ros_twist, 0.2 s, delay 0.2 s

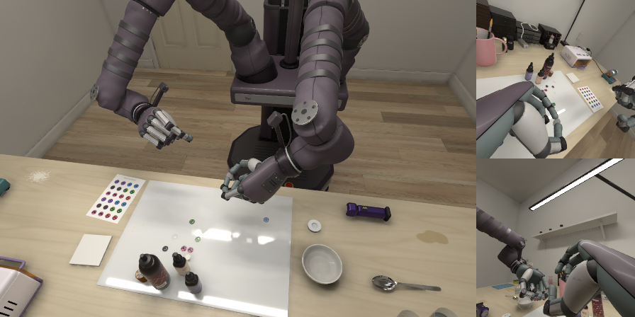R 628 -214 929, 28 88 -38, 65 11 75, 11, tips 16 23 121, 16 62 123, 6 35 80, -9 32 70, -22 32 62. L 670 -126 861, -43 -71 -55, -90 34 27, 0, tips 17 -29 121, 17 -53 123, 7 -35 76, -9 -32 67, -22 -32 60. Camera 1041 -12 1338, -66 -15 -73, -18 98 -4

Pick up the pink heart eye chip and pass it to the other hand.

right_twist: {linear: {x: 0.024, y: 0.087, z: -0.010}, angular: {x: 0.07, y: -0.13, z: 0.00}}
right_gripper: {position: 0.011}
right_thumb: {thumb_x: 0.000, thumb_y: 0.000, thumb_z: 0.000}
right_index: {index_x: 0.000, index_y: 0.000, index_z: 0.000}
right_middle: {middle_x: 0.000, middle_y: 0.000, middle_z: 0.000}
right_ring: {ring_x: 0.000, ring_y: 0.000, ring_z: 0.000}
right_little: {little_x: 0.000, little_y: 0.000, little_z: 0.000}
left_twist: {linear: {x: -0.001, y: 0.030, z: 0.034}, angular: {x: -0.48, y: 0.41, z: 0.16}}
left_gripper: {position: 0.000}
left_thumb: {thumb_x: 0.000, thumb_y: 0.000, thumb_z: 0.000}
left_index: {index_x: 0.000, index_y: 0.000, index_z: 0.000}
left_middle: {middle_x: 0.000, middle_y: 0.000, middle_z: 0.000}
left_ring: {ring_x: 0.000, ring_y: 0.000, ring_z: 0.000}
left_little: {little_x: 0.000, little_y: 0.000, little_z: 0.000}
